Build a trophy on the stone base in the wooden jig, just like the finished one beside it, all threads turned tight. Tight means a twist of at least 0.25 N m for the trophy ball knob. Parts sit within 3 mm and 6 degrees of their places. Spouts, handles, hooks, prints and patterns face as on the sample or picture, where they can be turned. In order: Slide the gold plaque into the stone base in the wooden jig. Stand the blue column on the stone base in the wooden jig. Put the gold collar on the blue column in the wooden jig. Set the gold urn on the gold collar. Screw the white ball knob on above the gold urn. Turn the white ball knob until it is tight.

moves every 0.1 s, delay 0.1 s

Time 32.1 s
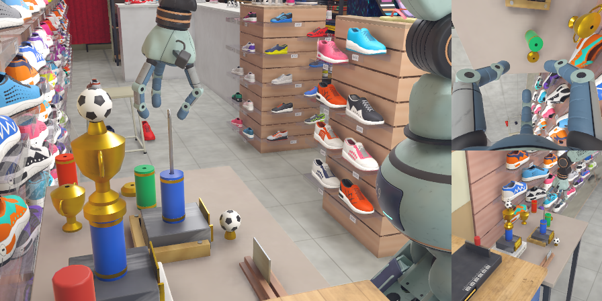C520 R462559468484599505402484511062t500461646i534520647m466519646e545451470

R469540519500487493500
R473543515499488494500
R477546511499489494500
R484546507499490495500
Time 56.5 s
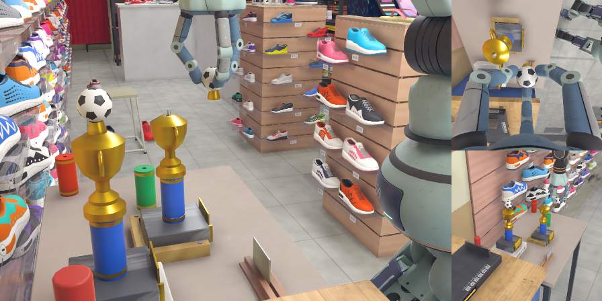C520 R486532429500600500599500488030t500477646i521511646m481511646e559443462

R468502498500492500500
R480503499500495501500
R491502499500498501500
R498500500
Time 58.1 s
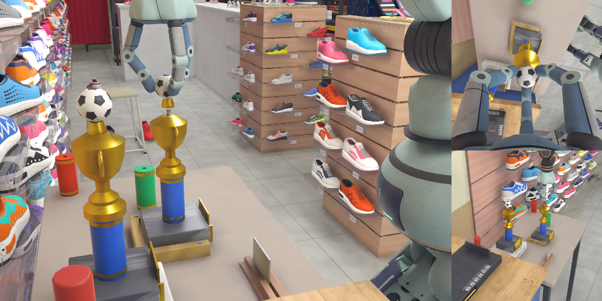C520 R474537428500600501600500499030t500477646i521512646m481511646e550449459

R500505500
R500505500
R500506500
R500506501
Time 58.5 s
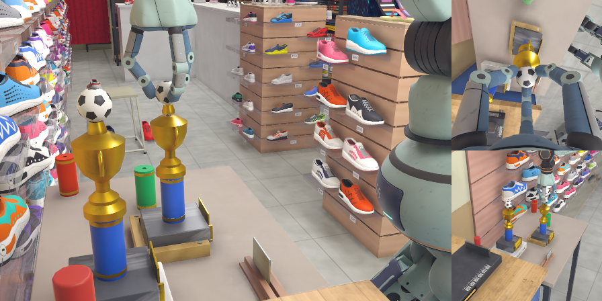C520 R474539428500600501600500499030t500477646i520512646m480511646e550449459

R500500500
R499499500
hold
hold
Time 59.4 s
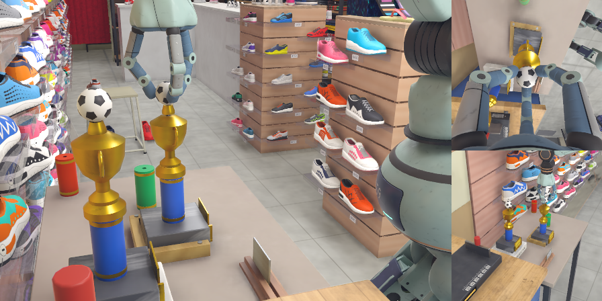C520 R474539428500600500598500480030t500477646i520512646m481511646e550449459

R500500500500549500500
R500500500500553500500
R500500500501554500500m536478471
R500500500501554500500
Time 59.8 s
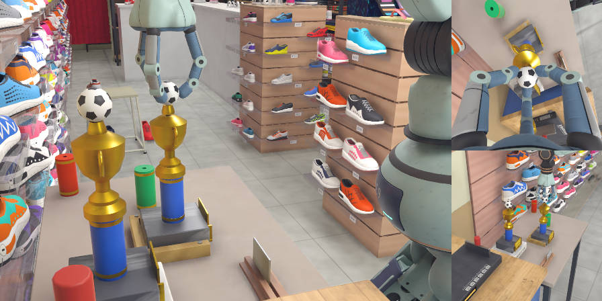C520 R474539428500600500557500418029t500478645i520512645m481511646e549449459

R501500500500553500500
R501500500500553501500
R500500500501553500500
R500500500501554500500
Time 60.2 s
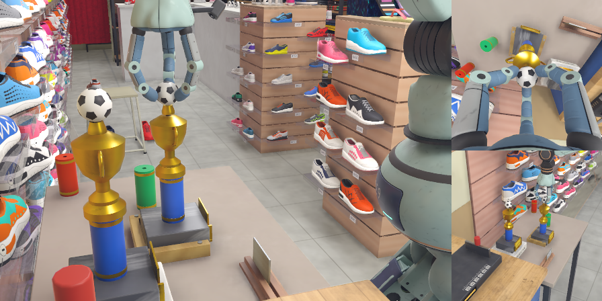C520 R474539428500600500481500402029t500478645i520512645m481511646e550449459

R500500500500554500500
R501500500500553501500
R500500500501553500500
R500500500501553500500
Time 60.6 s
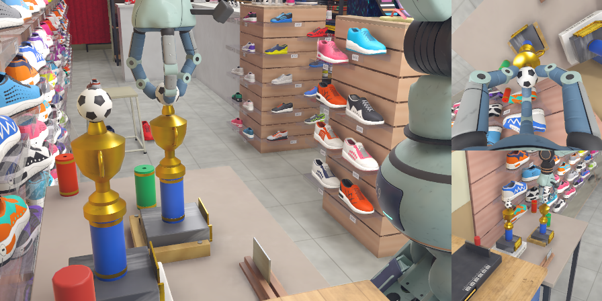C520 R474539428500600501416501446029t500478645i520512645m481511646e550449459

R500500500500553501500
R500500500500553501500
R500500499500553500500
R500500499500553500500
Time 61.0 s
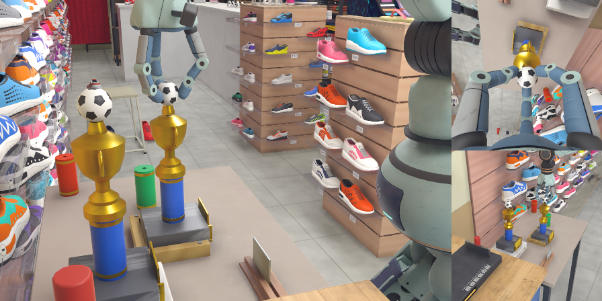C520 R474539428500600500402500522029t500478645i520512645m481511646e550449459

R500500500500554500500
R500500500501554500500
R500500500501553500500
R500500500500553500500
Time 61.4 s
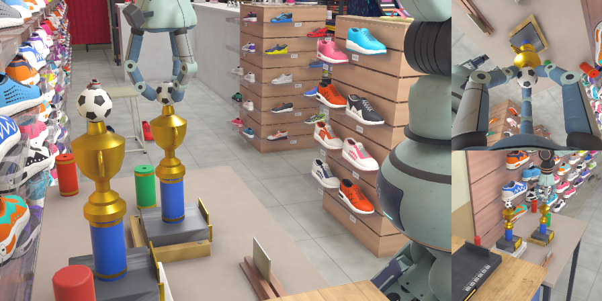C520 R474539428500600501448500585029t500478645i520512645m481511646e550449459

R500500500500554501500
R499500500501554501500
R499500500501554500500
R500500500500554500500
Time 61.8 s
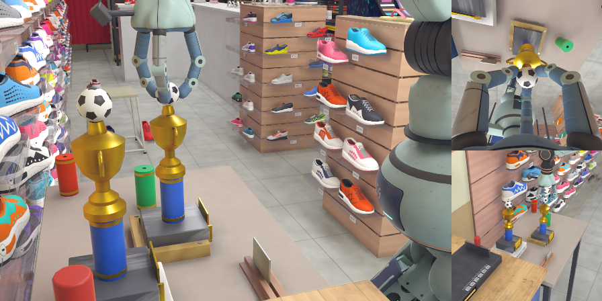C520 R474539428500600501525499597029t500478645i520512645m481511646e550449459

R500500500500552500500
R500500500500544500500
R500500500500534500500
R500500501500519500500
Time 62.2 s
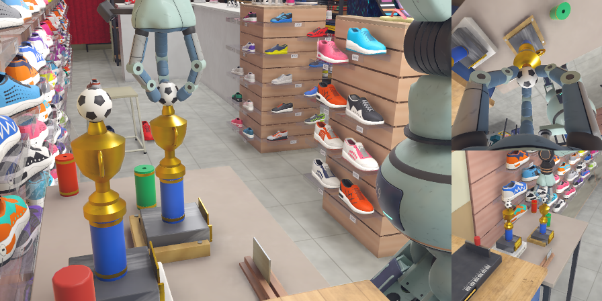C520 R474539428500600500579500561029t500478645i520512645m481511646e550449459

R500500501500507500500
hold
hold
Rt500523488i472483481m530483480
R500500500500497500500t500508497i489493495m511494495
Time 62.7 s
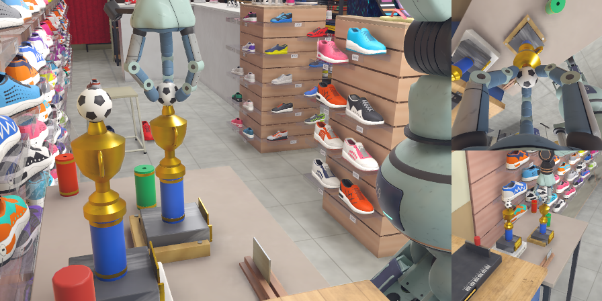C520 R474539428500600500583500556029t500478645i520512645m481511646e550449459

R500500500500486500500t500499500i501500500m499500500
R500500500500472500500t500497500i502501500m498502500
R500500500500458500500t500496500i504502500m497503500
R500501500500449500500t500493500i506503500m494505500
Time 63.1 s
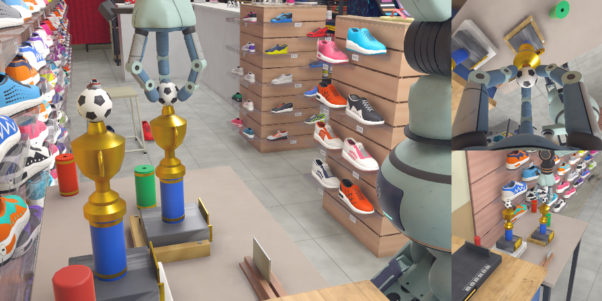C520 R474539428500600500563500578035t500475646i522513646m478512646e550449459

R500500500500446500500
R500500500500444499500t500497501i504502501m496502500
R500500500500444499500t500499501
R499500500499444500500
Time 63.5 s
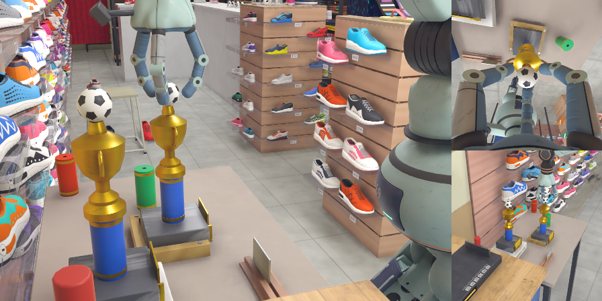C520 R474539428500600501487499599047t500469646i527516646m473516646e550449459

R500500500499445500500
R500500500500445500500
R500500500500444499500
R500500500500444499500
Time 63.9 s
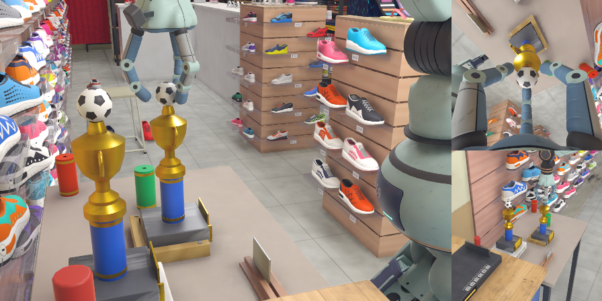C520 R474539428500600500418500557047t500468647i528516647m473516646e550449459

R500500500500445500500
R500500500500445500500
R500500500500444499500
R500500500500444499500
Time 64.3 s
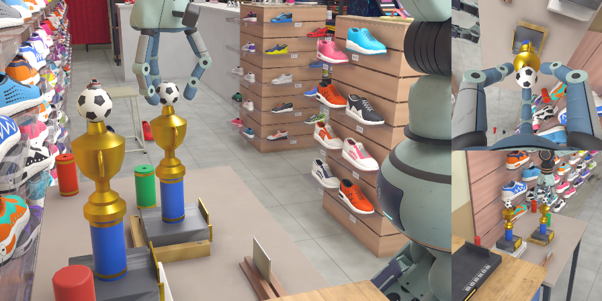C520 R474539428500600501402500478047t500468647i528516647m473516646e550449459

R500500500499444500500
R500500500499445500500
R500500500500445499500
R500500500500445499500
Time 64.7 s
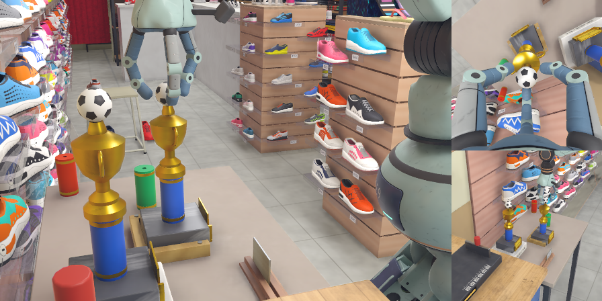C520 R474539428500600500450500413047t500468647i528516647m473516646e550449459

R500500500500444500500
R500500500500445500500
R500500500500445500500
R500500500500444500500
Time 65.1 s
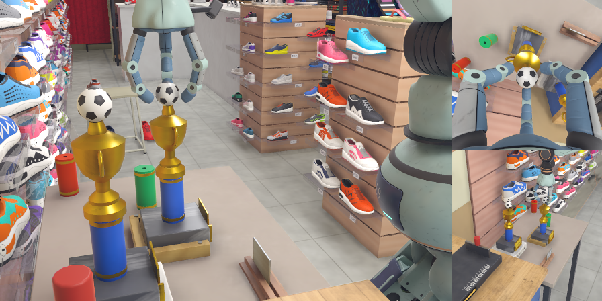C520 R474539428500600501530500405047t500468647i528516647m473516646e550449459

R500500500500444500500
R500500500500445499500
R500500500500444499500
R500500500499446500500
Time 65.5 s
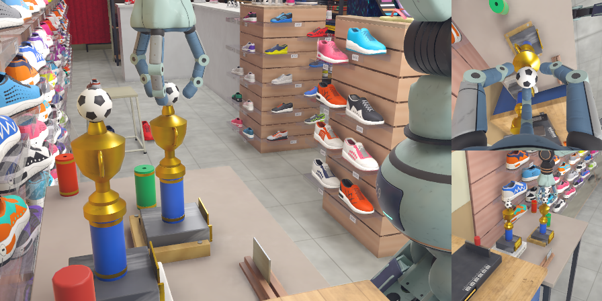C520 R474539428500600501591500458047t500468647i528516647m473516646e549449459

R500500500499454500500
R500500500500465500500
R500500500500480500500
R500500500500493500500
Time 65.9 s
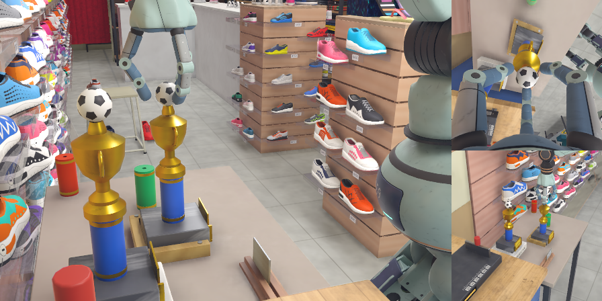C520 R474539428500600501598500519047t500468647i528516647m473516646e550449459

hold
hold
Rt500505500i496497500m504498500
hold
R500500500500501500500t500505500i495497500
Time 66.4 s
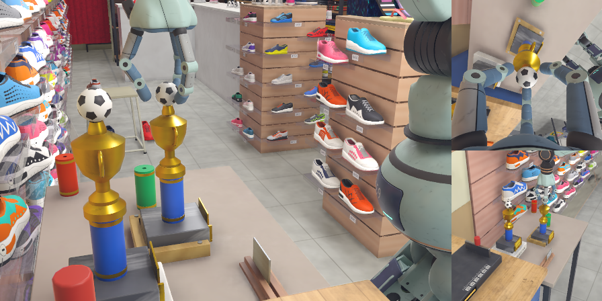C520 R474539428500600500598500521044t500471647i526515647m474515646e550449459

Rt500505500i495497500m504498500
Rt500505500i495498500m504498500
Rt500505500i495497500m504498500
Rt500500499i499500500m504498500
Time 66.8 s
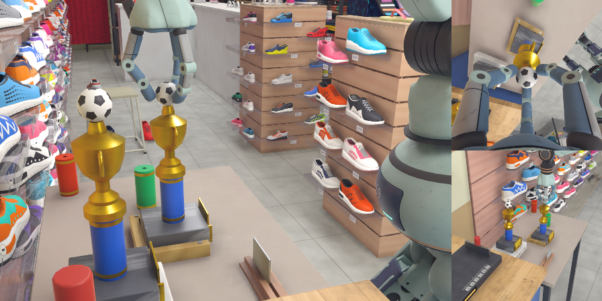C520 R474539428500600500598500520033t500476647i521512647m478513647e550449459

R500500500500502500500t500512494i485491492m514492493
R500501500500514500500t500524487i471483481m528484482
R500500500500528500500t500529484i466480475m532481476
R500499500500541500500t500523489i471484482m526484483
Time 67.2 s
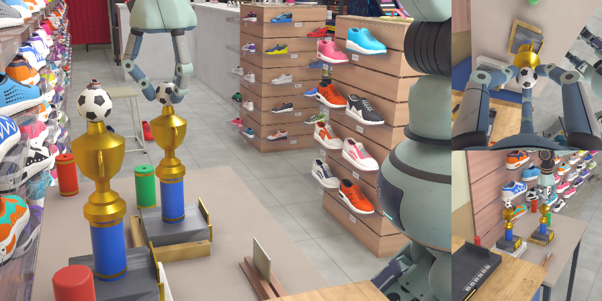C520 R474539428500600500600500500029t500478646i520511646m481512646e550449459

R500499500500551500500
R500499500500555501500t500524488i470484480m527483482
R500499500501555501500t500527486i467482477m530481479
R500499500501556500500t500529483i464480472m533479474
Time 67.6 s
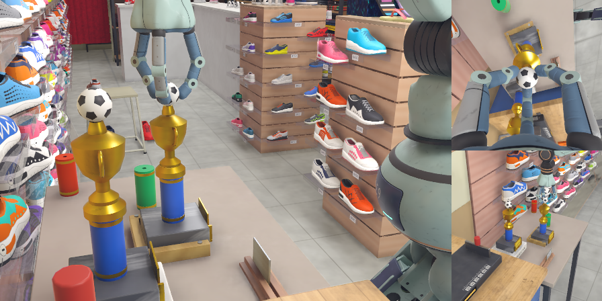C520 R474539428500600501570501429029t500478646i520511646m481512646e550449459

R500499500500556500500t500531482i462479471m535478473
R500499500500556501500
R500499500500555501500
R500499500500556500500
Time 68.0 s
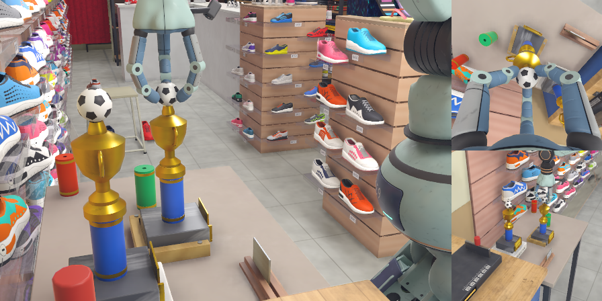C520 R474539428500600501495501400029t500478646i520511646m481512645e550449459

R500499500500556500500
R500499500500556500500
R500499500500555501500
R500499500501556501500
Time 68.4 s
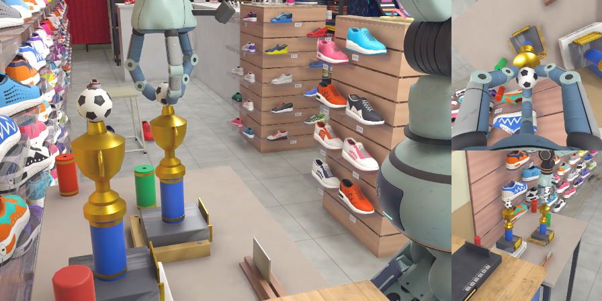C520 R474539428500600500423500437029t500478646i520511646m481512645e550449459

R500499500501556500500
R499499500500556500500
R500499500500556501500
R500499500500555501500
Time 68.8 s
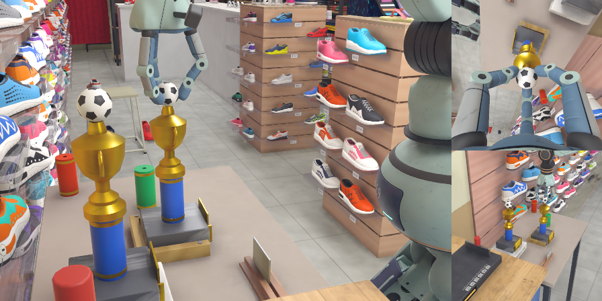C520 R474539428500600500401500514029t500478646i520511646m481512646e550449459

R500499500500556500500
R500499501500556500500
R500499501501556500500
R500499500501555500500
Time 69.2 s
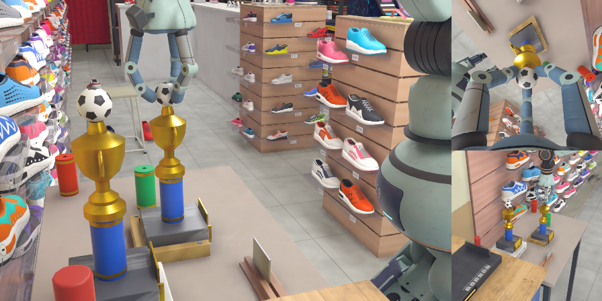C520 R474539428500600500444500583029t500478646i520511646m481512646e549449459

R501499500501556500500
R501499500500556501500
R501499500500556501500
R501499501500555500500t500530483
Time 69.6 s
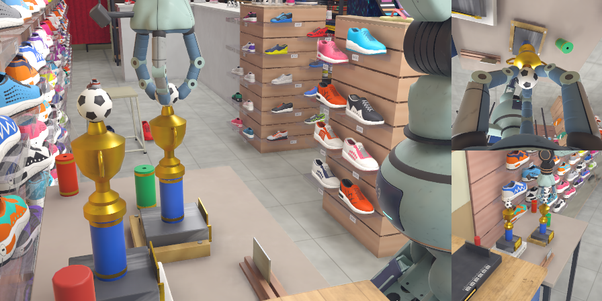C520 R474539428500600500524500597029t500478646i520511646m481512646e550449459

R501499500501554500500
R500500500501547500500
R500500500500536500500m534477472
R500499500500521500500t500528485i465480474m532478475
